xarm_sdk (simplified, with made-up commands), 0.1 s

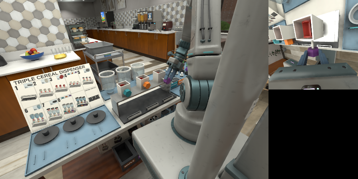R 381 -156 163, 2 50 -86, 7 -86 -50, 37. Base. Camera -144 337 502, 78 -37 -50, -46 -88 -7
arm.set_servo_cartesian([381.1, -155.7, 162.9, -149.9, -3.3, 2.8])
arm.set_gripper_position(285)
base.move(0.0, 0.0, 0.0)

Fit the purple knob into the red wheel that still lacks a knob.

arm.set_servo_cartesian([399.3, -153.8, 162.9, -149.9, -3.4, 2.8])
arm.set_gripper_position(228)
